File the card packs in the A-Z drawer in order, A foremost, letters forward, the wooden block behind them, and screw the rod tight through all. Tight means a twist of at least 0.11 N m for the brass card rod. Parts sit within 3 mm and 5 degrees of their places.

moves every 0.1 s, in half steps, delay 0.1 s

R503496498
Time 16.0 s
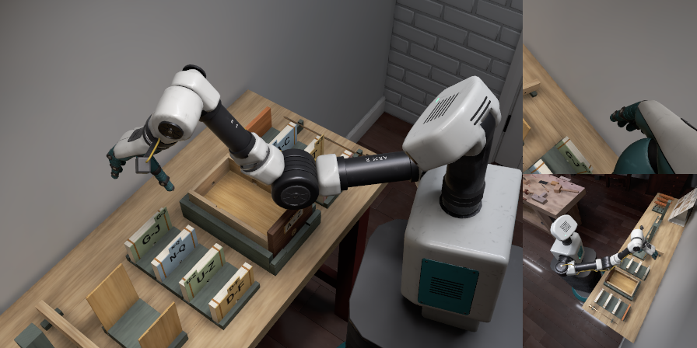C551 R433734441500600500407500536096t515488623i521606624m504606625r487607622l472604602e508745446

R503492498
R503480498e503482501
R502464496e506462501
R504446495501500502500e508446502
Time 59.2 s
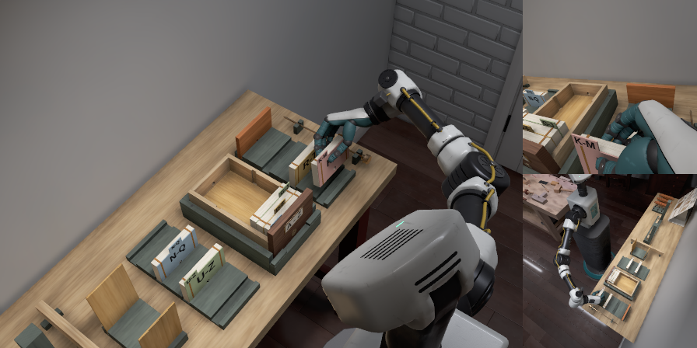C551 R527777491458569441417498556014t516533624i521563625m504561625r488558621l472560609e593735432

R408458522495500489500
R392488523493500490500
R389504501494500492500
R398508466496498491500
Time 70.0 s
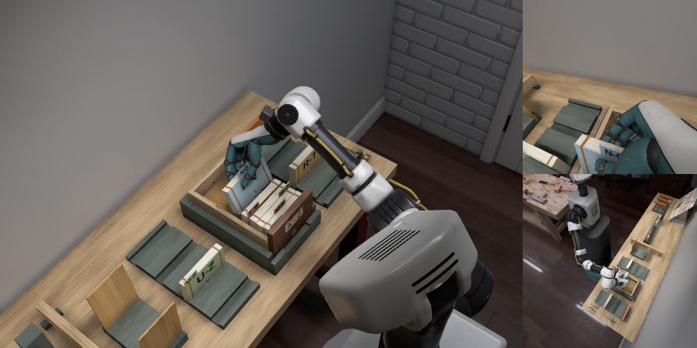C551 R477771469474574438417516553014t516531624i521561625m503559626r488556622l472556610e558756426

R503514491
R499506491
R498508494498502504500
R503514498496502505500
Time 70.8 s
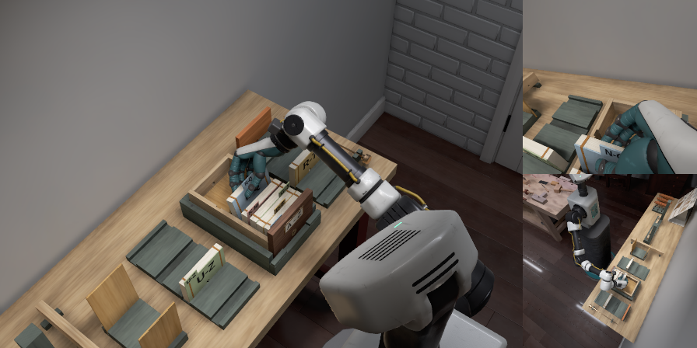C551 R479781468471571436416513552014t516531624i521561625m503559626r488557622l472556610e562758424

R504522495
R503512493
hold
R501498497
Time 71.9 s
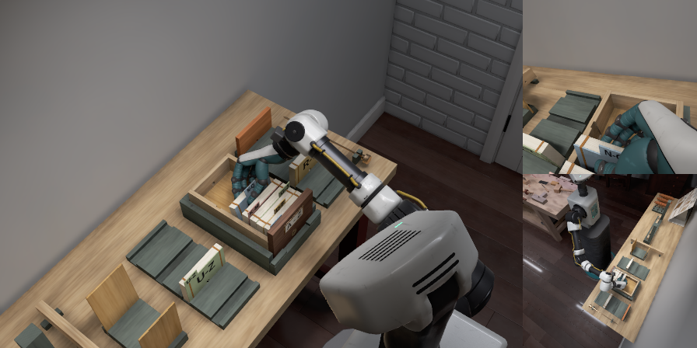C551 R480786467470571436416512553018t516529624i521562626m503560626r488557622l472557610e563759422

R499492496t499496499i500506499m500509499r500507499l500511500
R496480498t498496500i500505499m500507499r500509500
R499470498t498495501i500501500m500504500l500508500
R504470495t499498501r500503500
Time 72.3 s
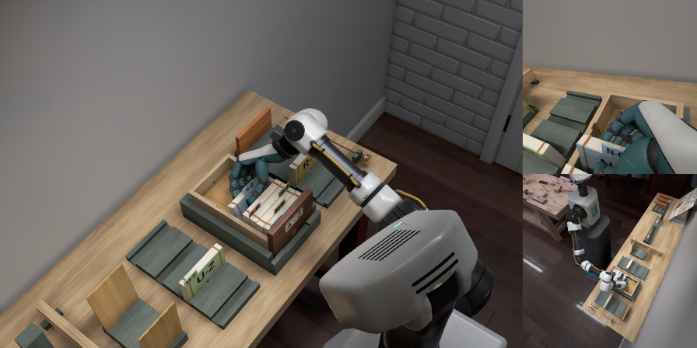C551 R479784467470571436416513553027t515526624i521568625m503568625r488566622l472567610e563759422

R509476489t500501500m500499500
R511478488
R512464492501504502500
R511438498503510505500t500501500
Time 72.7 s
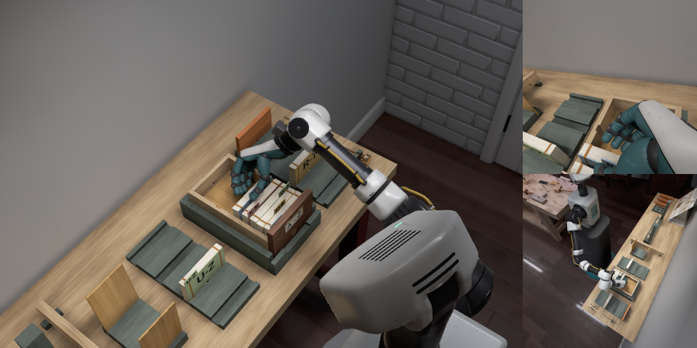C551 R481779466470571436416512553026t515526624i521567626m503567625r488567622l472570610e566758423

R521428510505518507500
R542440529506522508500
R564464551506524508500
R579484569507524510500
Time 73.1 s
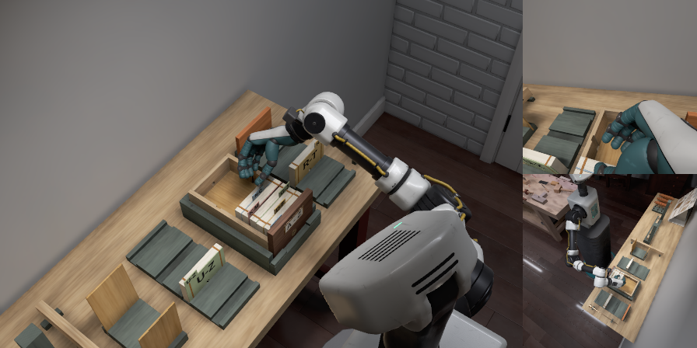C551 R488768472458571444424506565025t515526624i521567626m503567625r488567622l472570610e582750427

R586498575505524511500
R588502578505524511500
R588502578506526508500
R588500578507526507500
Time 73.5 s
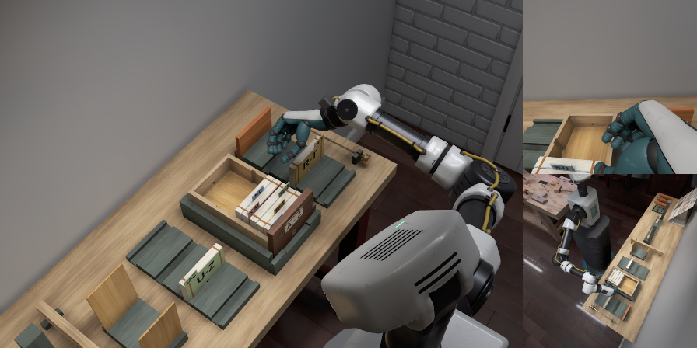C551 R503768486446570453434499575025t515527624i521567626m503567625r488567622l472570610e595739428

R580500571506522508500
R568500560506518508500
R544500540503512505500
R521498517
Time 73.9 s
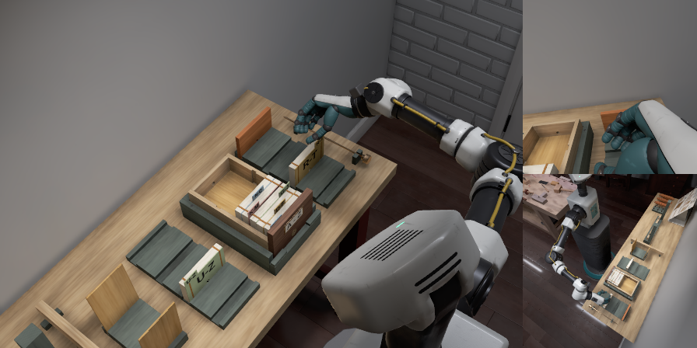C551 R517769500436568464446493584025t515527624i521567626m503567625r488567622l472570610e603727429

hold
hold
R498498497500502500500
hold
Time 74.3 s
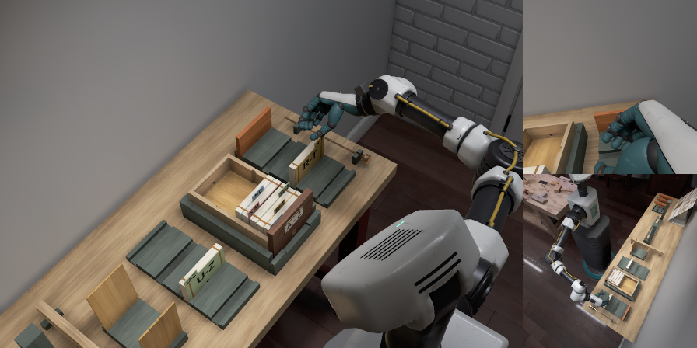C551 R519769502435568466447493584025t515527624i521567626m503567625r488567622l472570610e603726429

hold
B500499500
R499496496 B498498502
B495495506
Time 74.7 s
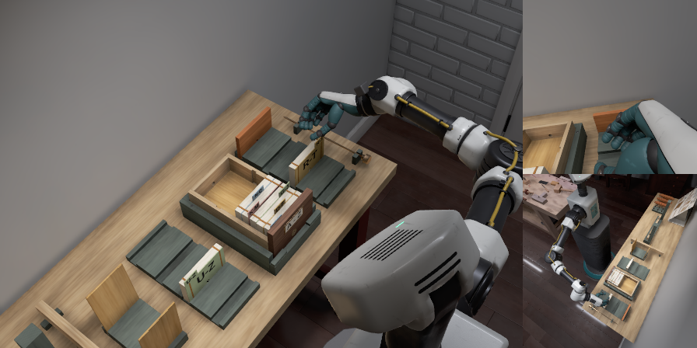C551 R519769502435568466447492585025t515527624i521567626m503567625r488567622l472570610e604726429

B491491511
B488487515
B484483519
B481480523
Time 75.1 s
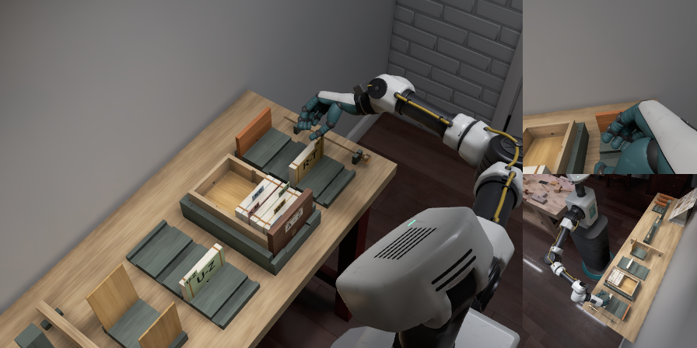C551 R518769502437568464444493583025t515527624i521567626m503567625r488567622l472570610e605725432

B479477526
B477475528
B475473531
B474471534
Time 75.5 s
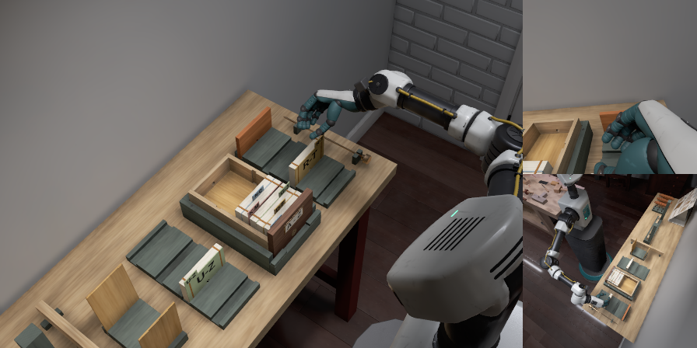C551 R518769503440568459438493578025t515527624i521567626m503567625r488567622l472570610e610725439

B473469535
B471468536
B471469536
B472469536
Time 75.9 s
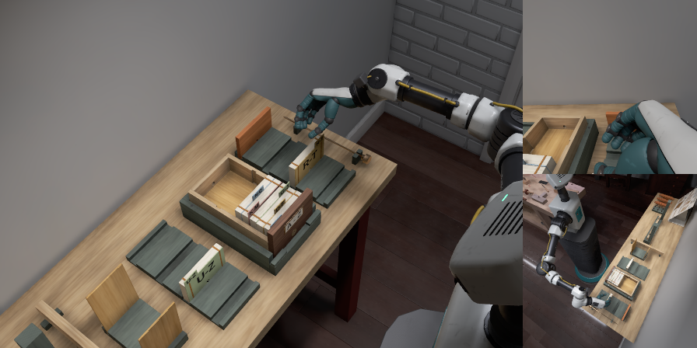C551 R517769503445568452429493570025t515527624i521567626m503567625r488567622l472570610e616725452

B473470534
B474471533
B475473531
B476474530
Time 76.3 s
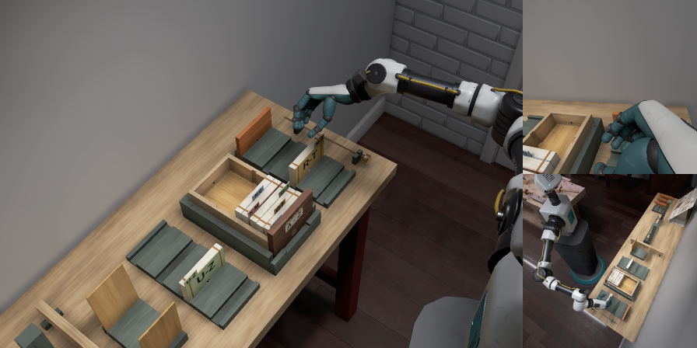C551 R516769503449568447423492564025t515527624i521567626m503567625r488567622l472570610e619725460

B479477527
B482480523
B485484518
B488487515
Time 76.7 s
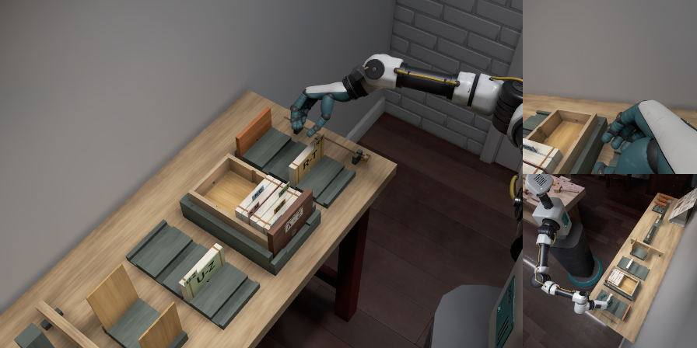C551 R515769504454568443419492558025t515527624i521567626m503567625r488567622l472570610e621725469

B491491511
B495495507
hold
hold
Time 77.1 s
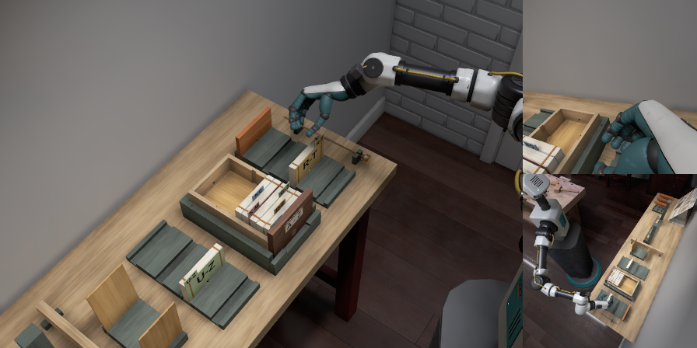C551 R514769504455568442417492555025t515527624i521567626m503567625r488567622l472570610e622725473

hold
hold
hold
hold
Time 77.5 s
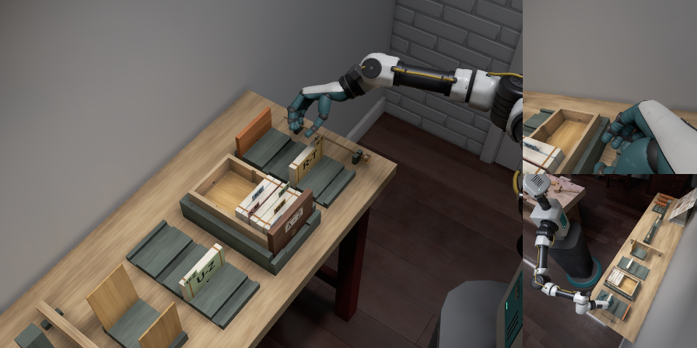C551 R514769503455568442417493555025t515527624i521567626m503567625r488567622l472570610e622725473

hold
hold
R499522496t500498500i500502500m501502500r500503500l500502500
R499550496500502500500t500496500i500504500m501504500r500504500l500504500
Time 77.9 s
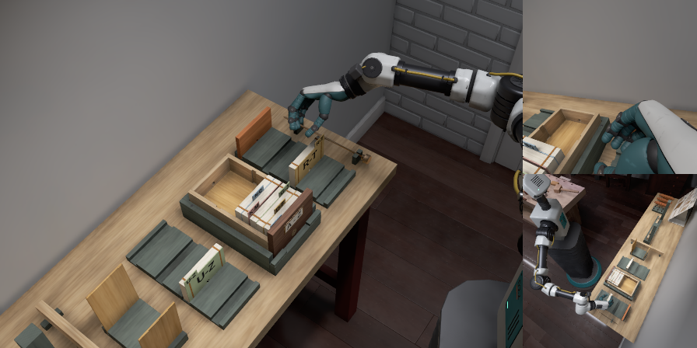C551 R514770504455568442417492555026t515526624i521567626m504567625r488568622l472570610e621726473

R501572494500502500500
R501576497m500502500
R501574497r500501500
R499568496
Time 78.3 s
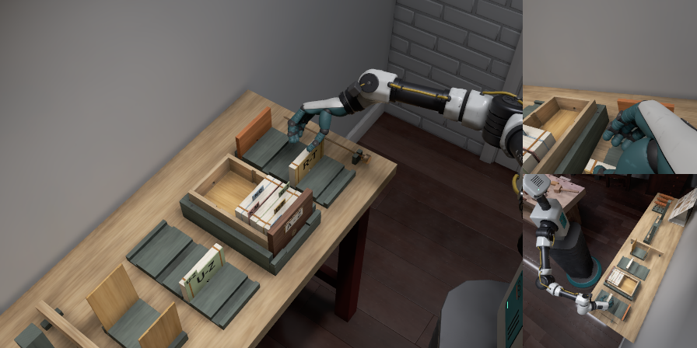C551 R514783503455568442417493556033t515523624i521571626m504571625r488571622l472573610e619736469

R501558497
R501548497
R501526497
hold
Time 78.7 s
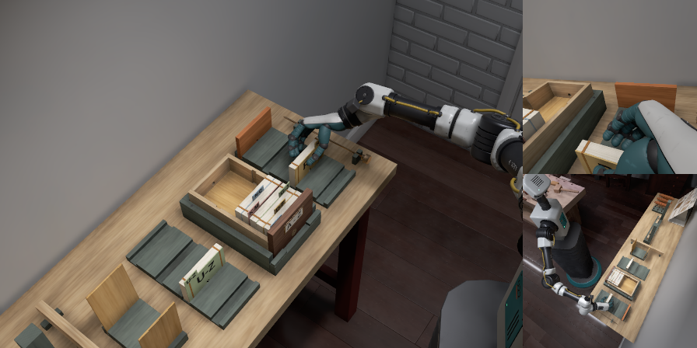C551 R514795503455568442417493556033t515523624i521571626m504571625r488572622l472574610e614744465

R502498496
hold
R501496497
Rt500505500i500494500m500495500r500495500l500495500
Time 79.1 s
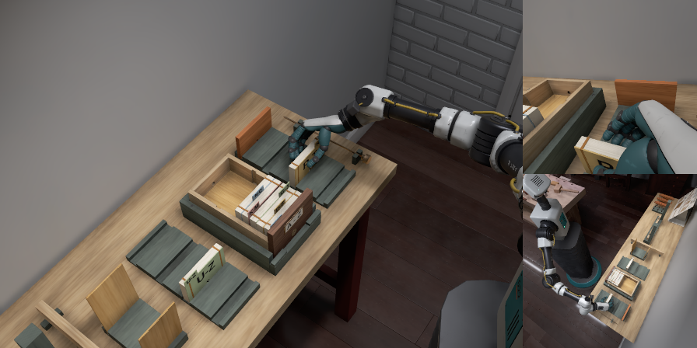C551 R514796503455568442417492556033t515523624i521571626m504571625r488572622l472574610e614745465

hold
Rt500505500i500494500m500495500r500495500l501495500
Rt500504500i500494500m500495500r500495500l501494500
Rt500504500i500494500m500495500r500495500l500494500
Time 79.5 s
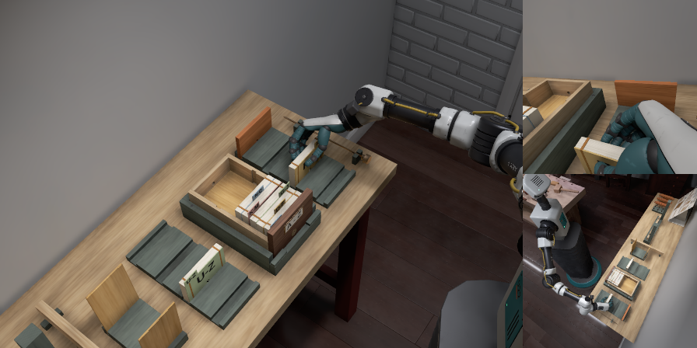C551 R514795503455568442417493556022t515528624i521564626m504565625r488566622l472568610e613745465

Rt500501500i500493500m500495500r500495500l500494500
Rt500499500i500499499m500495500r500495500l500494500
Rm500495500r500495500l500494500
Rm500494500r500495500l500494499
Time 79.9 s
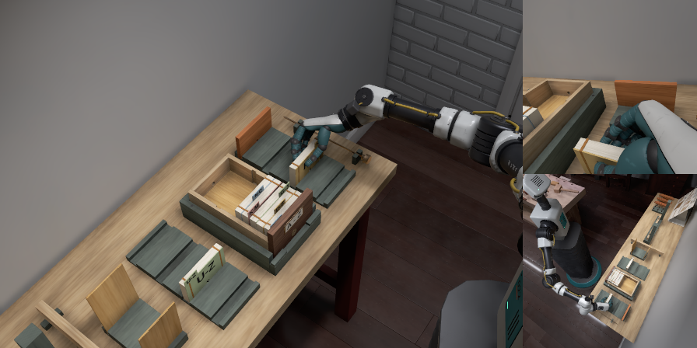C551 R514795503455568442417493556018t515527625i521561625m504559626r488559622l472559610e613745465

Rt500509498i500494499m500499499r500494500
Rt501520494i499489497m500497497
Rt503529490i499485495m500495496r500496498
R501490497t503530489i499484494m500493497r501494498
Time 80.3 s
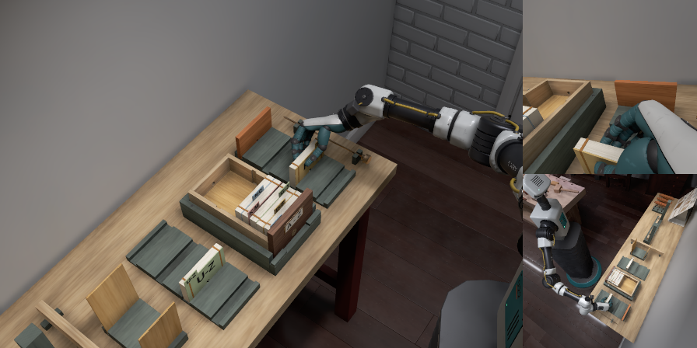C551 R514795503455568442417492556015t515529624i521559625m504558625r487556622l472555609e613745465

R501476497
R498452497499500498500r501494498
R493426497499500496500t502528489
R487406499497500492500r501493497
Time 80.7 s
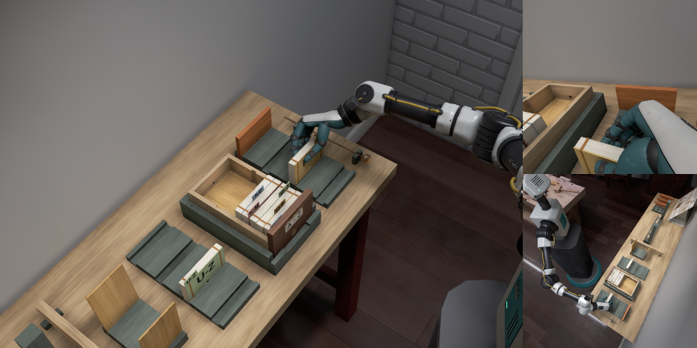C551 R514790503455568442417493556014t516529624i521559626m504558625r488555623l472555609e615743466

R483394500496500491500
R473398499495500489500
R457412501495500489500
R436444498493500490500
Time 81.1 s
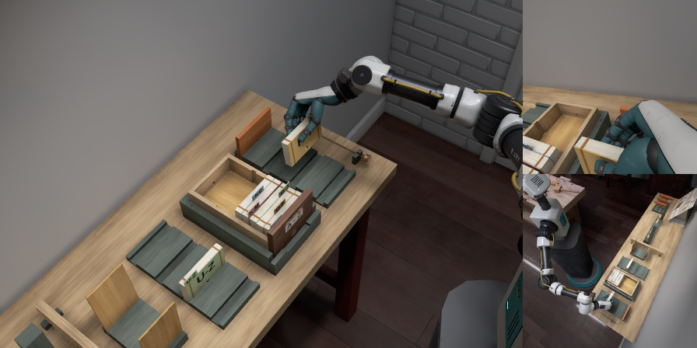C551 R510771504460569440417500556014t516530624i521560626m504558625r488555622l472555609e615736470

R415480493494500492500
R407502467496500491500t500528490i499482493r500495498
R411506438496498491500
R425504416496498491500
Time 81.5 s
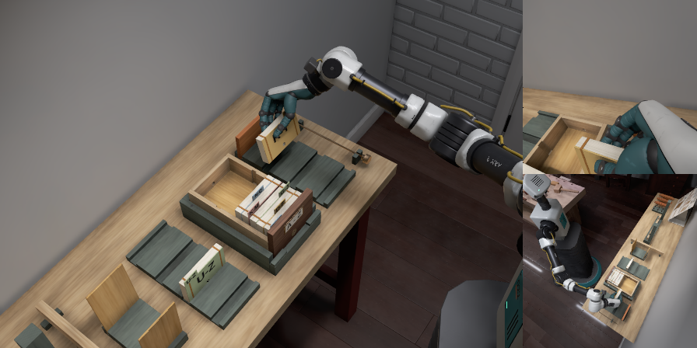C551 R494768501464569437417508556014t516530624i520560626m504558625r487555622l472555609e594742464

R435502409497498492500
R441502407498498494500
R442502409498498494500i501482493r501494497
R450506418
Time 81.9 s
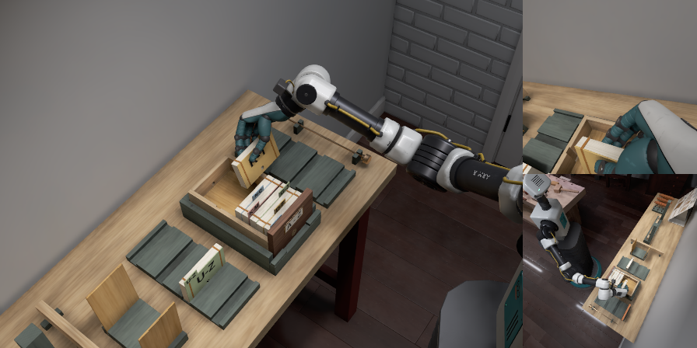C551 R480769483469570435417514554014t516530624i519560626m504558625r487555622l472555609e581749456

R462506431499500498500
R479504452
R493500476
Rt499528489
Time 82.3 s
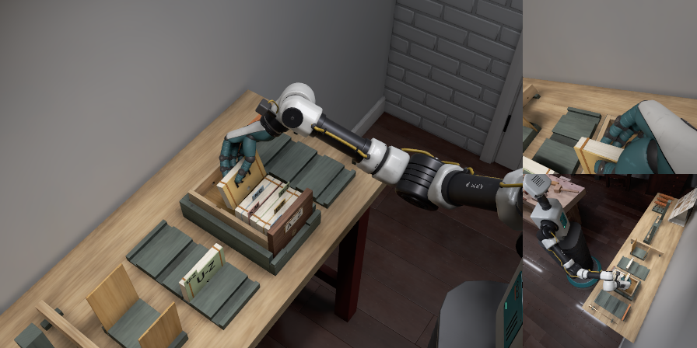C551 R473771471470570435417515554014t516529625i521559626m504558625r487555622l472555609e575754448

hold
hold
R502502496500498500500
R502510496
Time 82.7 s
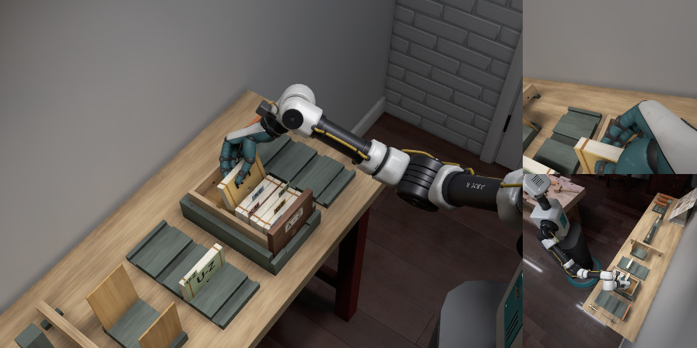C551 R473771471470569435417515554014t515529624i521559626m504558625r487555622l472555609e575755447

R501512494497498499500
R500508493
R501508494498500501500
R503514498498502504500
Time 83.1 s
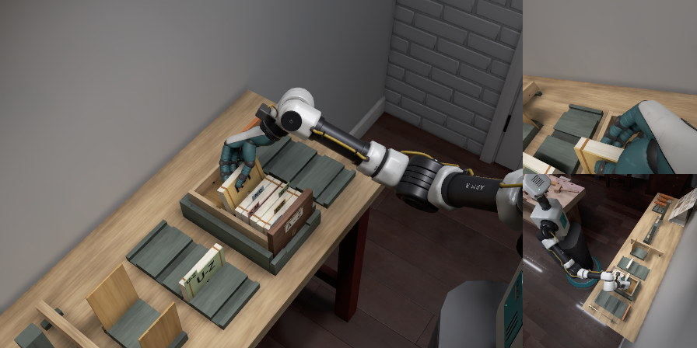C551 R473774471471568433417516553014t515529624i521559626m504558625r487555622l472555609e575755447

R509530499496502505500
R512540499493502505500
R509542499
R506532498
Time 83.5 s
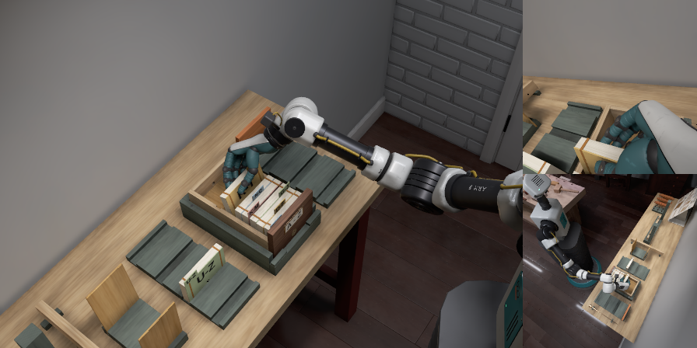C551 R475781471469565431417516553014t515529624i521559626m504558625r487555622l472555609e577757447

R502520496
R502512496
hold
hold
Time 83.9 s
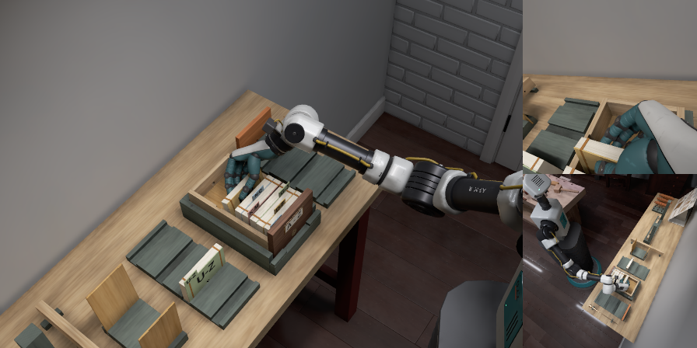C551 R475785471468565431417516553014t515529624i521559626m504558625r487555622l472555609e578758446

R503496498
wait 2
R502498496t499515496i499491497m500497499r501497499
Rt499500500i500499500m500499500r500499500
R504496495t500498500i500502500m500502500r500502500l500502500
R502494496t500497500i500504500m500504500r500504500l500505500
